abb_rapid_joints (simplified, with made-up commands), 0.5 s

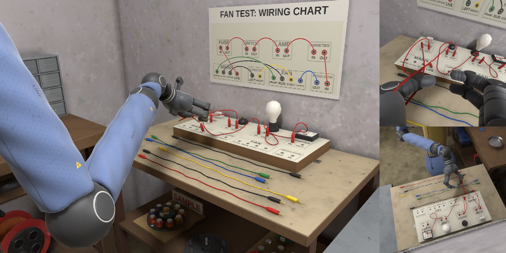R joints 8 21 -24 111 8 -61 107, 852 -206 140, 81 -2 -59, 6 -99 11, 28, tips 0 -26 158, 15 24 160, -15 25 160. Torso joints 920. Base. Camera -93 -909 496, 75 58 -32, 60 -80 -4
MoveAbsJ [8.5,21.4,-23.5,110.6,8.4,-61.4,106.6], v10, fine, tool0;
g_MoveTo 27.9;
Set_thumb [0.0,-25.8,158.1];
Set_index [15.2,24.2,159.8];
Set_middle [-15.2,25.0,160.2];
Set_torso [919.6];
Set_base [0.0,0.0,0.0];

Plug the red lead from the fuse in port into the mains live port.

MoveAbsJ [4.8,18.9,-23.4,104.4,15.1,-38.8,106.9], v60, fine, tool0;
g_MoveTo 33.4;
Set_thumb [0.0,-30.8,158.3];
Set_index [15.2,24.3,159.7];
Set_middle [-15.2,25.1,160.1];
Set_torso [921.3];
Set_base [-0.4,0.1,0.0];
